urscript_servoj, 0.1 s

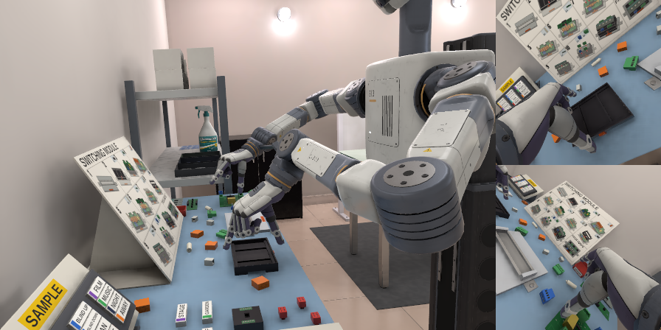R joints 49 87 -72 120 -128 11 -153, 507 -302 79, 37 22 -90, 78 45 43, 72, tips 15 -12 123, 16 105 124, 6 44 74, -10 40 66, -21 39 60. L joints 60 42 -77 127 32 -90 78, 477 112 46, 0 0 -100, -100 1 0, 72, tips 15 12 123, 16 -105 124, 6 -44 74, -10 -40 66, -22 -39 60. Torso joints 635. Base. Camera 560 860 351, -11 -98 -18, -99 12 -6
servoj([0.8565, 1.5123, -1.2503, 2.0954, -2.2390, 0.1845, -2.6752]) # right
rq_move(64) # right
set_thumb([0.015, -0.012, 0.123]) # right
set_index([0.016, 0.105, 0.124]) # right
set_middle([0.006, 0.044, 0.074]) # right
set_ring([-0.010, 0.040, 0.066]) # right
set_little([-0.021, 0.039, 0.060]) # right
servoj([1.0552, 0.7360, -1.3370, 2.2127, 0.5598, -1.5686, 1.3617]) # left
rq_move(64) # left
set_thumb([0.015, 0.012, 0.123]) # left
set_index([0.016, -0.105, 0.124]) # left
set_middle([0.006, -0.044, 0.074]) # left
set_ring([-0.010, -0.040, 0.066]) # left
set_little([-0.022, -0.039, 0.060]) # left
set_torso([0.635])
set_base([0.000, 0.000, 0.0000])

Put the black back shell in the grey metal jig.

servoj([0.8575, 1.5121, -1.2490, 2.0964, -2.2396, 0.1876, -2.6729]) # right
rq_move(65) # right
set_index([0.016, 0.106, 0.124]) # right
set_little([-0.022, 0.039, 0.061]) # right
servoj([1.0508, 0.7326, -1.3400, 2.2093, 0.5528, -1.5661, 1.3633]) # left
set_index([0.016, -0.106, 0.124]) # left
set_little([-0.021, -0.039, 0.060]) # left
